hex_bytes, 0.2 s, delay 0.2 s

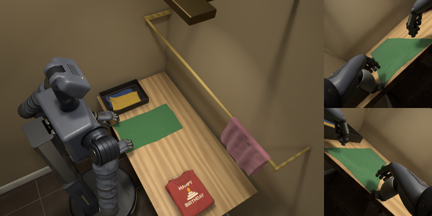R -174 1405 710, 29 91 28, 66 -41 63, 42, tips 15 18 124, 21 75 125, 4 76 125, -13 76 122, -28 78 109. L -272 1405 888, 39 92 10, -89 40 -23, 44, tips 15 -18 124, 21 -77 126, 3 -76 126, -13 -77 122, -28 -79 109. Base. Camera 2248, 3 81 59, 100 -4 0

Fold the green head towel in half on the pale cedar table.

7FD7C688E80F7ED80C8C480080080080080080080080080080080080080080080080283F88F7C880A7FB833800800800800800800800800800800800800800800800800800800
